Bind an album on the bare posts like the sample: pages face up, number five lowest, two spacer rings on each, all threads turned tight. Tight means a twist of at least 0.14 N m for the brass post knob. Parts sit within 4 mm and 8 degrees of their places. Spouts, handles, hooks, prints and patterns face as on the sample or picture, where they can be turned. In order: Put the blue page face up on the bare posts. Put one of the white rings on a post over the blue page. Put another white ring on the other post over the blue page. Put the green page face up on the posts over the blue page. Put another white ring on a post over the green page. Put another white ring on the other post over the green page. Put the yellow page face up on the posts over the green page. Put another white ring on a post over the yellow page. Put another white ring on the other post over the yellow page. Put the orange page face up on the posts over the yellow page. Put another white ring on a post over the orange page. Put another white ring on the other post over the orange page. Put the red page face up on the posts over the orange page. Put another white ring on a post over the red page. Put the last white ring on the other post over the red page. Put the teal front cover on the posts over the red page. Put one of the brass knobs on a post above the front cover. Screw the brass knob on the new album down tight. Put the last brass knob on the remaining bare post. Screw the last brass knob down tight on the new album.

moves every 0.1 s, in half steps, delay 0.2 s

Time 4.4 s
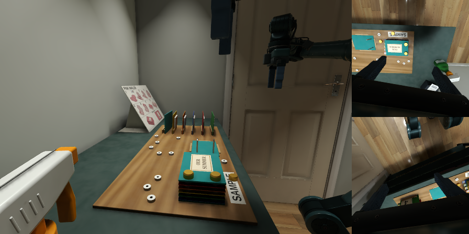C512 R593506407499600500468500405110e646464459 L518489317501600499467500406110e561445256

hold
B502498503
B506494511
B511488521
B517482532
B523476541
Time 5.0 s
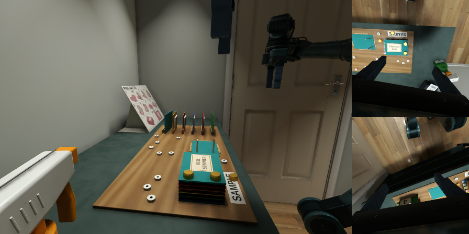C512 R589506408499600500470500404110e641464461 L517489315500600499470500405110e562445256

B528472549
B531469556
B534467560
B535466562
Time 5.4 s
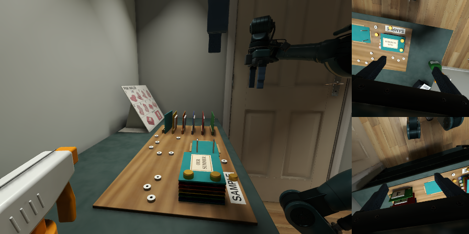C512 R572506411499600500484500401110e615464472 L513489310501600499484500401110e566445257

B535466562
B533467560
B531470555
B528473550
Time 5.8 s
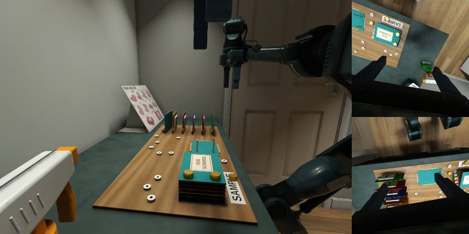C512 R548506412500600500502500400110e580464479 L509489301501600500502500400110e570445260

B523477543
B518481534
B512487523
B507493512
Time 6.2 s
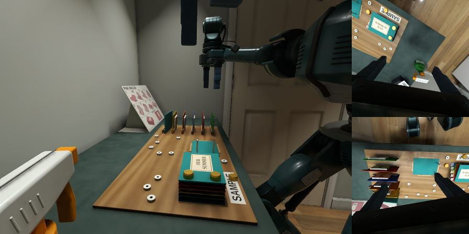C512 R531506410500600500515500401110e554464480 L507489295501600500515500401110e573445261

hold
hold
hold
hold
